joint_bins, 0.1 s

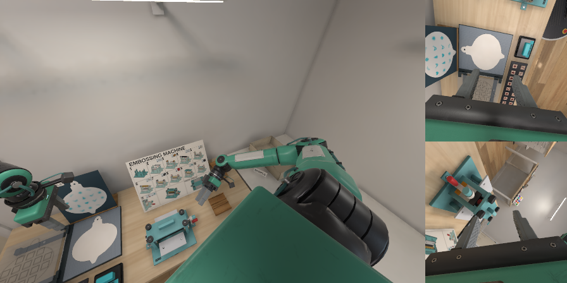R joints 20 65 -55 101 134 -58 -55, 403 -251 185, -13 90 -41, -67 22 71, 60. L joints 101 33 -115 96 -82 70 -48, 608 157 333, 0 0 -100, -95 31 0, 59. Torso joints 865. Base. Camera 116 -59 844, 54 -52 -66, -69 -73 0

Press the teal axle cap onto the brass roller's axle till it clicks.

128 128 128 129 128 128 129 139 128 128 128 128 128 128 128 138 128 128 128 128
